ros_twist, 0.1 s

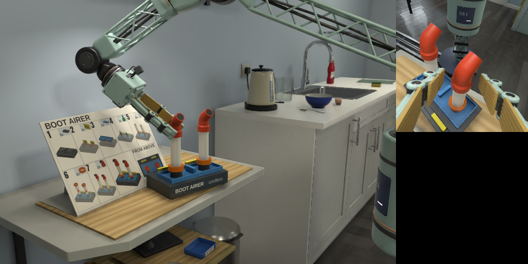R 782 -12 224, -77 3 -63, 4 100 0, 75. Base. Camera 486 1211 518, 17 -96 -24, -99 -17 0

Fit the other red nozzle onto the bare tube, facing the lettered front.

twist: {linear: {x: 0.000, y: 0.000, z: 0.000}, angular: {x: 0.00, y: 0.00, z: 0.00}}
gripper: {position: 0.075}
cmd_vel: {linear: {x: 0.000, y: 0.000}, angular: {z: 0.00}}
